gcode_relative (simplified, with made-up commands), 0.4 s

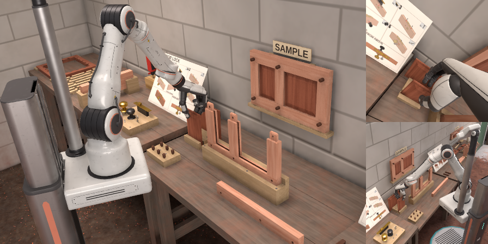R 475 444 172, -3 -1 -100, 93 36 -3, 39, tips 21 36 177, 34 97 178, 9 96 178, -14 57 94, -30 55 85. Base. Camera 100 -1293 1044, 16 87 -46, 97 -23 -10

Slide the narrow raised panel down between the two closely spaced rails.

G91 G1 X0.1 Y-0.3 Z-14.7 A0.0 B0.0 C0.0 S32.6
M100 (thumb) 0.6 5.3 -0.8
M100 (index) 0.0 -2.7 -0.4
M100 (middle) 0.0 -1.0 -0.4
M100 (ring) -0.5 0.0 -1.4
M100 (little) 0.4 0.6 -2.3
